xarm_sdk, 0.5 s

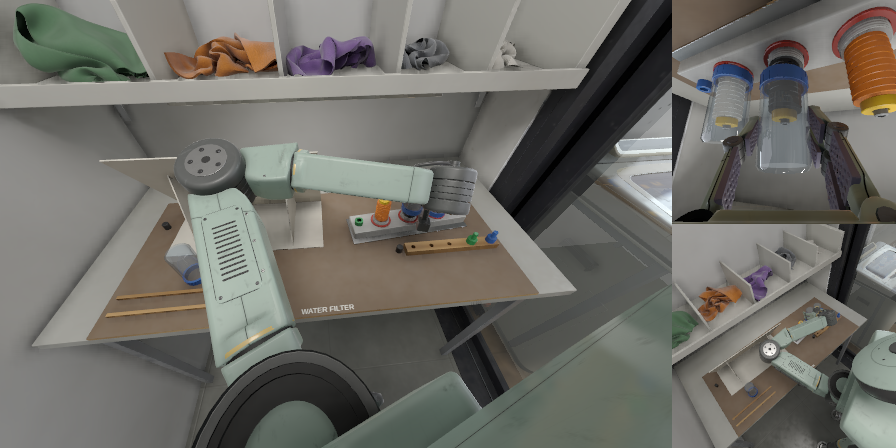R 567 -418 932, 64 -45 -62, 58 82 0, 52. Base. Head -24 47. Camera 229 -32 1307, 62 -28 -73, -41 -91 0
arm.set_servo_cartesian([566.9, -418.3, 931.5, -179.9, 51.4, 144.9])
arm.set_gripper_position(369)
base.move(0.0, 0.0, 0.0)
head.move(-24.1, 47.0)

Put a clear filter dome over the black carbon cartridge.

arm.set_servo_cartesian([567.5, -418.4, 913.1, -180.1, 51.5, 144.7])
arm.set_gripper_position(330)
base.move(-0.2, -0.1, 0.0)
